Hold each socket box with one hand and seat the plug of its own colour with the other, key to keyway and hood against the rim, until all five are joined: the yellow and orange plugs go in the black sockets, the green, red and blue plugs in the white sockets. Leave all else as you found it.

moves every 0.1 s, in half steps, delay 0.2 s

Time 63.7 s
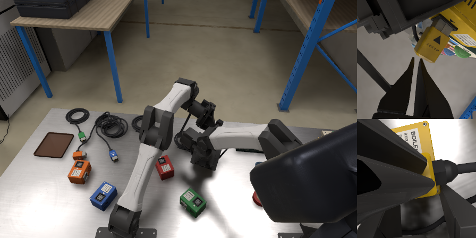C543 R541699419518585549591504459055 L544677418586536463520543588008

L484554506498500514500
L475582505499500523500
L465606504499502531500
L463608504498502533500
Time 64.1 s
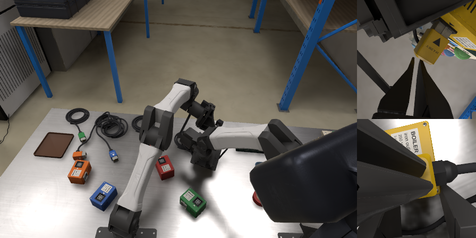C543 R541699419518585549591504459055 L544678418586536463519544588008

hold
hold
L459622504497504539500
L451642502497506545500
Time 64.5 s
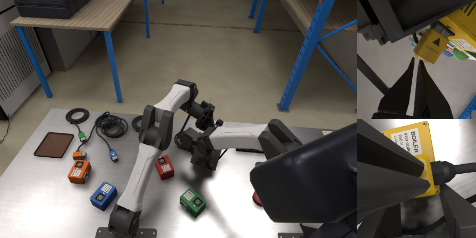C543 R541699419518585549591504459055 L544679418586537463519544588008

L435678501499508558500
L417718498499512573500
L396752492497516587500
L380778491497518595500
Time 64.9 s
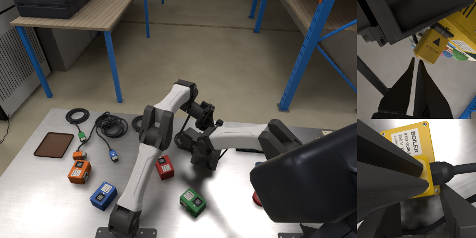C543 R541700419518585549591504459055 L544680418585538463519544588007

L390756490497516587500
L406730493498514577500
L408724493499512575500
hold
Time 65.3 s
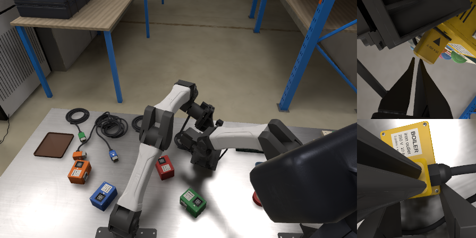C543 R541700419518585549591504459055 L543682418584539463518545588007

L409724496
hold
L409718498502514578500
L427686499501510565500
L443646504502506551500
L461606503502504536500
L478566504501504523500
L491528503503502511500
